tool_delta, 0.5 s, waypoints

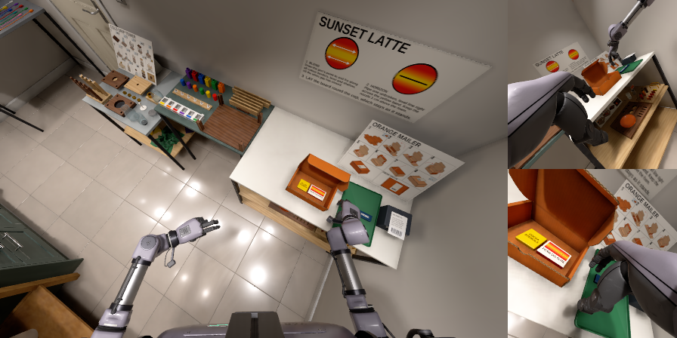R 397 850 111, 0 100 0, 52 0 86, 66, tips 15 6 124, 24 87 125, 5 87 125, -11 40 66, -27 37 59. L -192 813 30, 48 86 18, -75 51 -41, 70, tips 15 -4 125, 24 -89 126, 5 -89 126, -11 -40 66, -27 -38 60. Base. Camera 976, 0 93 36, 100 0 0

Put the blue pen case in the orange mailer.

R341562506500500495501t500501500i500499500m500499500r500500500l500500500 L500500500500500500499t500500500i500500500m500500500r500500500l500500499
